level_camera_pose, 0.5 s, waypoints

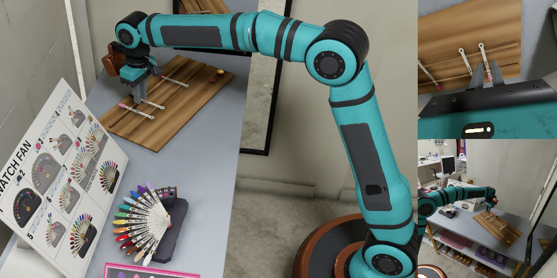R -179 877 1182, 0 100 0, -51 0 -86, 18. Camera 1729, 2 66 75, 100 -3 0
R455719545500600500449500414018

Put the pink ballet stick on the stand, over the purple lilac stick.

R454727549500600500449500414018
